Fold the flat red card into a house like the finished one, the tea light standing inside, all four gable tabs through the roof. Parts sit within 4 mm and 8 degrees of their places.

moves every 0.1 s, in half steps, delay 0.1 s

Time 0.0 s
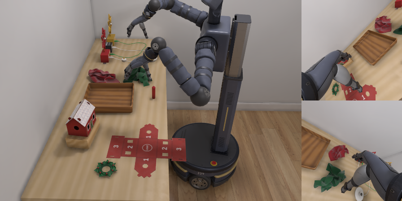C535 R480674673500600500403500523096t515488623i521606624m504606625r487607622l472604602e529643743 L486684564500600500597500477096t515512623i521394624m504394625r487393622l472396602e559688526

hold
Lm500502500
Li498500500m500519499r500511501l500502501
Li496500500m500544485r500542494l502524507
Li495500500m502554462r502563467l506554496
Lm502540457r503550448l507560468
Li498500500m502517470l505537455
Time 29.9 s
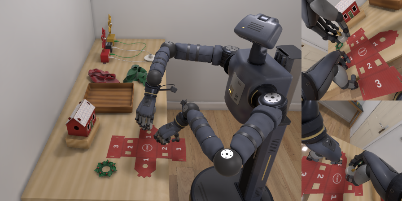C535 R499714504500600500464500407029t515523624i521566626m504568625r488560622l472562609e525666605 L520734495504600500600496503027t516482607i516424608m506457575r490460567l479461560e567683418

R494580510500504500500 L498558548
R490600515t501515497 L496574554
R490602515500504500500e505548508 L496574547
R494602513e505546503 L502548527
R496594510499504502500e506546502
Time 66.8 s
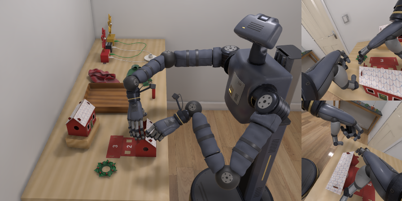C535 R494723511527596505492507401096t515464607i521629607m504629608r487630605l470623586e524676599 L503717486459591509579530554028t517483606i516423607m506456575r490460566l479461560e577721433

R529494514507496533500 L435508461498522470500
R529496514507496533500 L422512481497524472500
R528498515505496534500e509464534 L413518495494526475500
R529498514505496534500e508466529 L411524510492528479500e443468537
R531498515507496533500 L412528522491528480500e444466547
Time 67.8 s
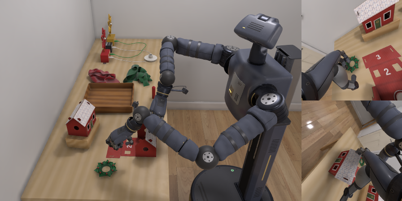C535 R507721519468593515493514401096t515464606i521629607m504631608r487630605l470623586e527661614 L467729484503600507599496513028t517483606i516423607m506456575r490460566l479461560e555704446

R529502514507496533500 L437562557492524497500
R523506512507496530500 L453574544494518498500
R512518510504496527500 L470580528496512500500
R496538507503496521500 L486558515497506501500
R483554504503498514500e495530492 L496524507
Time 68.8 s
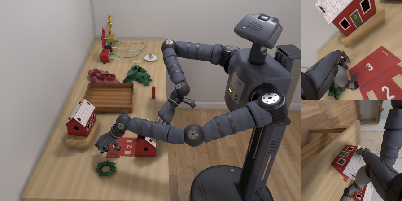C535 R508730524434573519492517402096t515464606i521629607m504631608r487630605l470623586e527667614 L450750498508600499599492490028t517483606i516423607m506456575r490460566l479461560e546698469

hold
hold
R500498500
hold
R502498501
R504496500
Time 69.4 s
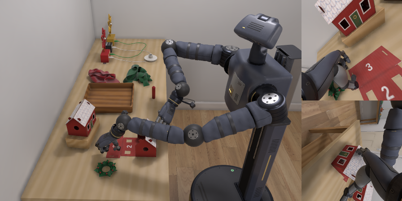C535 R508731524434573519492517402096t515464606i521629607m504631608r487630605l470623586e527667614 L450750498508600499599492490028t517483606i516423607m506456575r490460566l479461560e546699469

hold
hold
hold
R498502499500502500500 L500514504500502500500
R497502498500504500500 L500528507500504500500
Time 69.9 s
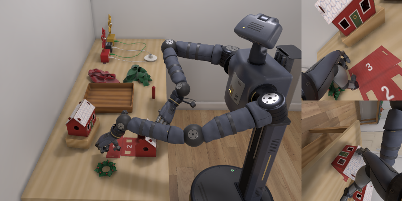C535 R509730524434573519491517402096t515464606i521629607m504631608r487630605l470623586e527667614 L450751498508600499599492490028t517483606i516423607m506456575r490460566l479461560e546699469

L501530506500504500500
R498502499 L503520499
L507510500
L513504499
L515504498
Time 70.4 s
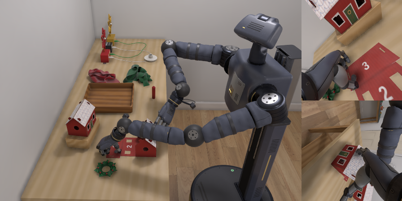C535 R508731524435573520490517402096t515464606i521629607m504631608r487630605l470623586e527667613 L450756499507600499599493488028t517483606i516423607m506456575r490460566l479461560e547700471

R498502499 L513504499i500501501
L511504498
L510502499
L507490500
L506478499i500500501
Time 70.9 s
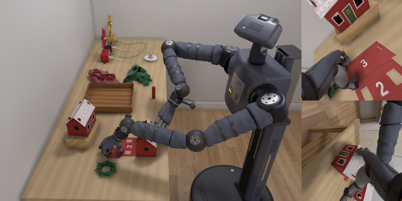C535 R508731523435573520490517402096t515464606i521629607m504631608r487630605l470623586e527668613 L453755499507600499599493488028t517483606i516423608m506456575r490460566l479461560e548704467

L506468499
L510466499i500501500
L514466500
Rm500499500 L517472499i500503499
L503492499
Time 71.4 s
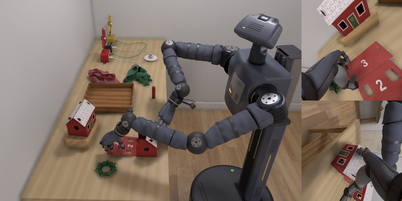C535 R508731523435573519490517402096t515464606i521629607m504631608r487630605l470623586e527668613 L456747499507600499599493488029t517483606i516421609m506456575r490460566l479461560e549703463

L486512500
L472520503i501504499
L470522502
L477528502i500499500
L488536500
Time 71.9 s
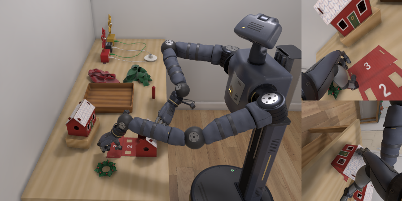C535 R508731523435573520490517402096t515464606i521629607m504630608r487630605l470623586e527668613 L451751499508600499599492488027t517483606i517426607m506456575r490460566l479461560e547700468

L496524500
L498508499
hold
L500500500
hold
L502504501
L504508500
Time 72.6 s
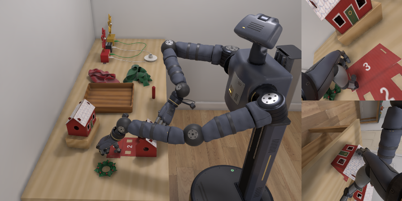C535 R508731523435573520490517402096t515464606i521629607m504630608r487630605l470623586e527668613 L450755499508600499599492488028t517483606i516424608m506456575r490460566l479461560e546700471

L506506499
L506506499
L508506498
L511504498
L513504499
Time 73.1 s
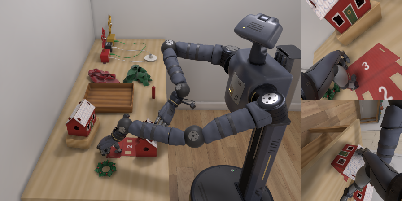C535 R508731523435573520490517402096t515464606i521629607m504630608r487630605l470623586e527668613 L451756499507600499599493488028t517483606i516424607m506456575r490460566l479461560e547702470

R500500500 L513504499
L510504499
L510504499e501502487
hold
Li500500501
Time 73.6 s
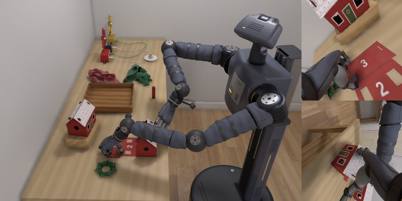C535 R508731523435573520490517402096t515464606i521629607m504630608r487630605l470623586e527668613 L453756499507600499599493488028t517483606i516423607m506456575r490460566l479461560e549704466

hold
Rm500501500
Li500501501
L503498499
L504490498
L504484498
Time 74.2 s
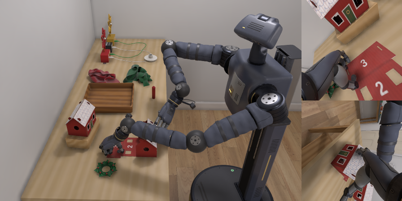C535 R508731523435573520490517402096t515464606i521629607m504631608r487630605l470623586e527668613 L454755499507600499599493488028t517483606i516422608m506456575r490460566l479461560e549704466

Rm500499501 L504478500i500502500
L506476502i500503500
L507476500i500503499
L506486499
Li501504498
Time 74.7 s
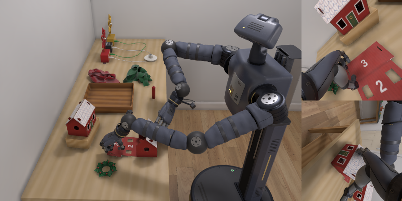C535 R508731523435573519490517402096t515464606i521629607m504631608r487630605l469623586e527668613 L455749499507600499599492488029t517483606i516422609m506456575r490460566l479461560e549703463

Rm500498501
Li501505498
Rm499498501 L502500501
L504494500501502506500
L507486500501502513500i500505499
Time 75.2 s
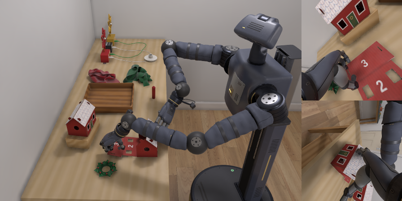C535 R508731523434573519491517402096t515464606i521629607m504631607r487630605l469623586e527668613 L455749499507600499599493488028t517483606i516423607m506456575r490460566l479461560e549703463

Rm500498502 L512480500503500521500
L514474500504500527500
L520472498504500531500
L523472498505500534500
Rm500497502 L524474499504500535500
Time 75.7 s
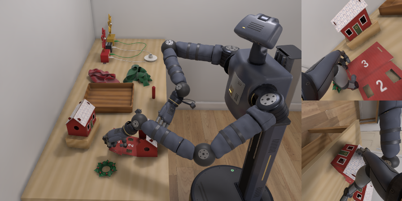C535 R508731523434573519491517402096t515464606i521629607m504631608r487630605l469623586e527668613 L458742499484599502598516488028t517483606i516424607m506456575r490460566l479461560e555710453

L523478501505500534500
Rm501500500 L514486500503500521500i500499500
Rm500502499 Li500497501
hold
L499500502
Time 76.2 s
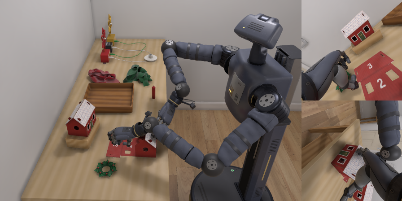C535 R508731523435573520490517402096t515464606i521629607m504629609r487630605l469623585e527668613 L461738498466594504593534489027t517483606i517426607m506456575r490460566l479461560e563717446

hold
hold
L472516506498504485500
L448534512496506469500
L443548511495506463500
L455556507495502463500
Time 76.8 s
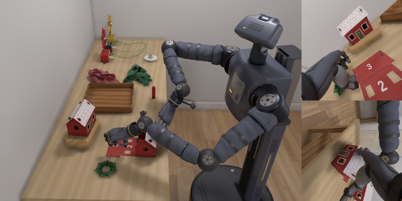C535 R508731523435573520490518402096t515464606i521629607m504630608r487630605l469624585e527668613 L456742499477597503596524486027t517483606i517424608m506456575r490460566l479461560e557712451

L471552501495500463500
L486542500494500465500
L496532500495500478500
L503522499
L507514497499498497500
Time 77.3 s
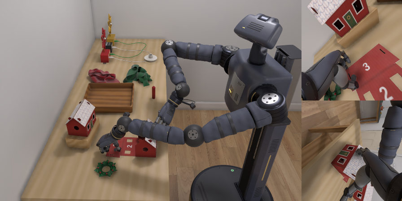C535 R508731523435573520490518402096t515464606i521629607m504631608r487630605l469624585e527668613 L450753500506600499599494484027t517483606i517424608m506456575r490460566l479461560e546699471

L512506496
L514504497500500500500i499499500
L511504498
L510502499
L508500498
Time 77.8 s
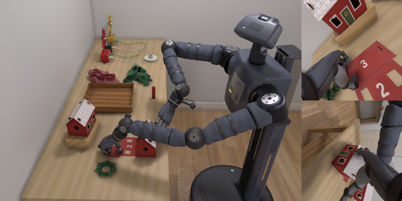C535 R508731523435573520490517402096t515464606i521629607m504631608r487630605l469624585e527668613 L452756500507600499599493484028t517483606i516423607m506456575r490460566l479461560e548702468

L506492499
L506482499i500501501
L507478500
L507480500i500502500
Rm500499500 L510478499
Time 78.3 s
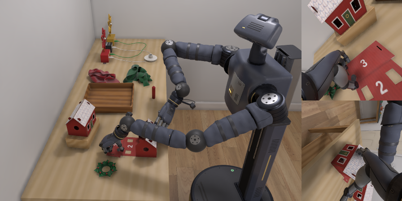C535 R508731523435573519490517402096t515464606i521629607m504631608r487630605l469624585e527668613 L454753500508600499599492485029t517483606i516422608m506456575r490460566l479461560e548703465

L513472499i500503499e505498477
L517468499501500503500i500504499e506498468
L517464499
L520464498501500503500
L520464498502500504500i500504499
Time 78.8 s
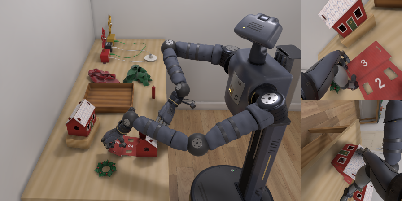C535 R508731523435573519490517402096t515464606i521629607m504631607r487630605l469624585e527668613 L457745500506600499599494485028t517483606i516422608m506456575r490460566l479461560e549702459

Rm500498502 L515478498501500503500
Li500503499
hold
hold
Li500502500
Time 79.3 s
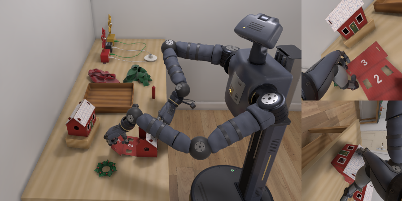C535 R508731523434573519490517402096t515464606i521629607m504631608r487630605l469624585e527668613 L460740499504600499599496485027t517483606i516425607m506456575r490460566l479461560e551703455

L497502501
L490512501499500497500
L484522499i500501500
L478532500500500496500
L477536502499500497500
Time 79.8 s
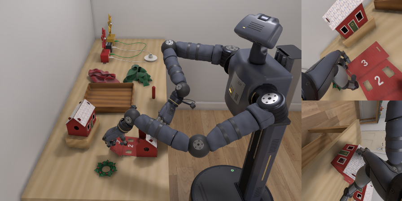C535 R508731523434573519490517402096t515464606i521629607m504631608r487630605l469624585e527668613 L458743499506600499599494485027t517483606i516425607m506456575r490460566l479461560e550702458

L477532502499500497500i499500500
L480526502i500499500
L477518502
Rm501499501 L478518500
Rm501500500 L483522501
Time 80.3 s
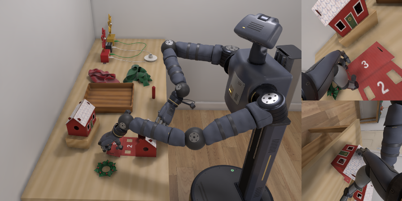C535 R508731523435573520490517402096t515464606i521629607m504629609r487630605l469624585e527668613 L452751500508600499598492485028t517483606i516424607m506456575r490460566l479461560e547700466

L488528500
L493520500
hold
Rm500501499
hold
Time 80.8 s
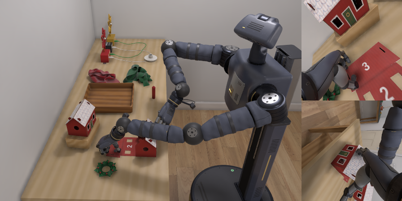C535 R508731523435573520490517402096t515464606i521629607m505629609r487630605l469624585e527668613 L450755500508600499598492485028t517483607i516424607m506456575r490460566l479461560e546699472

hold
L508502498500498500500
L517504496
L519502496500498500500
L517500499t499500500
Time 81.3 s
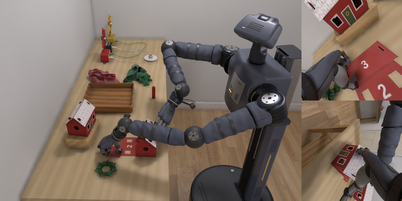C535 R508731523435573520490517402096t515464606i521629607m505630608r487630605l469624585e527668613 L452755500508600499599492486028t517483606i516424607m506456575r490460566l479461560e547701469

L516500501
Rm499500500 L514496500
L513480499
L510462499
L508460498499500502500m500500499
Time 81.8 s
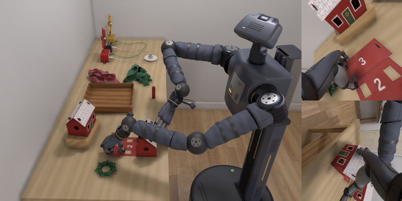C535 R508731523435573520490517402096t515464606i521629607m504631608r487630605l469624585e527668613 L456753500508600499599492486028t516483606i516424607m506456575r490460566l479461560e549704464

L510466499
L519456500501500503500
L524446499501500506500e510498459
L520462498
hold
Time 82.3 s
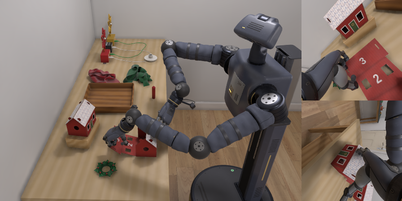C535 R508731523435573520490517402096t515464606i521629607m504631608r487630605l469624585e527668613 L460741499504600499599496486028t516483606i516423608m506456574r490460566l479461560e551703456

Rm501500501
L499500502m500500501
hold
Rm501499501
L503496499
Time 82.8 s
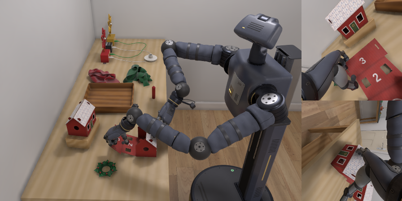C535 R508731523435573519490517402096t515464606i521629607m504631608r487630605l469624585e527668613 L460740499504600499599496486028t516483606i516423608m506457574r490460566l479461560e551703455

Rm500499500 L520476498502504504500m501500500
L539456494503510507500
L556450490501518506500
L560454491500522504500
L562464492500524500500
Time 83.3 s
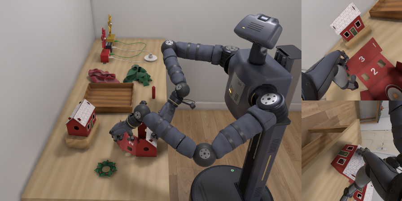C535 R508731523435573519490517402096t515464606i521629607m504630608r487630605l469624585e527668613 L467733498501600500598499479028t516483606i516423608m507457574r490460566l479461560e554704447

L565472494501524498500i500502499
L568478494501524498500
Rm500499501 L569484492501524498500m499499501
L566492492501522498500
L558498494500516500500i500501500e528500463
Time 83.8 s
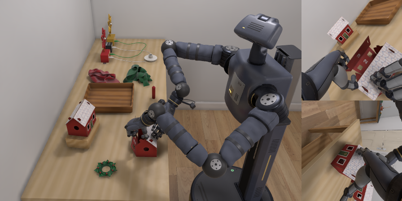C535 R508731523435573520490517402096t515464606i521629607m504631608r487630605l469624585e527668613 L485725496500600500591500458028t516483606i516424607m507456574r490460566l479461560e562706435

L544504497500510500500e523500472
L532508499t501500500m500501499e518506483
L522510500
L514510500
Rm500499500 L507508500
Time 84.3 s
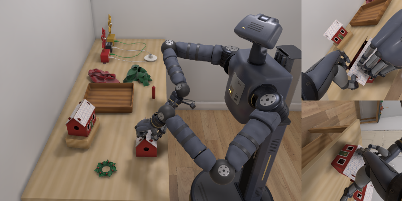C535 R508731523435573520490517402096t515464606i521629607m504630608r487630605l469624585e527668613 L497726495499600500587501451027t516482606i516424607m506457574r490460566l479461560e568708429

L503504499i500500501
hold
hold
R501502498500502500500 L503502499
R501504498 L506506499
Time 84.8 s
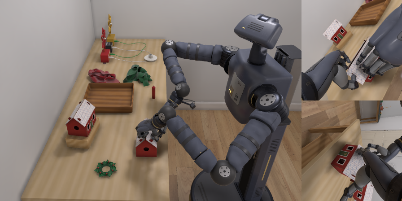C535 R508731523435573520490517402096t515464606i521629607m504630608r487630605l469624585e527668613 L497727495499600500587501451027t516482606i516424608m506457574r490460566l479461560e569708428

R498506499 L507508497i499500500
R496508500 L508508498
Rm501501501
Rm501501501 L502506501499502497500i500502499
R497502501 L497504501i500503499
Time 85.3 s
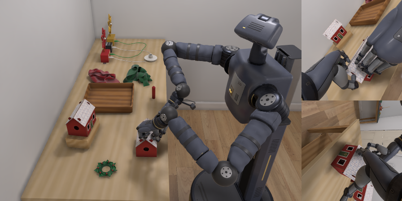C535 R508731523434573519490516402096t515464606i521629607m503629608r487630605l469624585e527669613 L498727495499600500587501451028t516482606i516421608m506457574r490460566l479461560e570709427

R502498501 L494500501i500504499
R504496500m501502501 L493496500
R508494498503502499500m501501500 L493492500i500503500
R506494499 Li500500501
R503496499 L497496501
